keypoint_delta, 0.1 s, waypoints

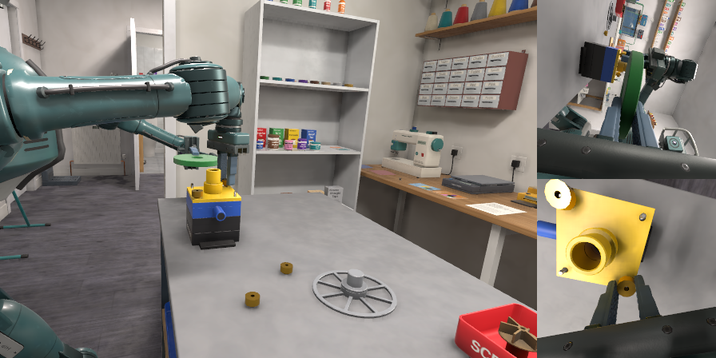R -95 194 813, 0 100 -1, -71 0 70, 24. L -222 182 1037, 34 -1 -94, 1 -100 1, 16. Base. Camera 323, 1 22 97, 100 -6 0

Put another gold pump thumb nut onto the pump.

R500503501464500511534500489 L501500500497505500498496500 B500500500
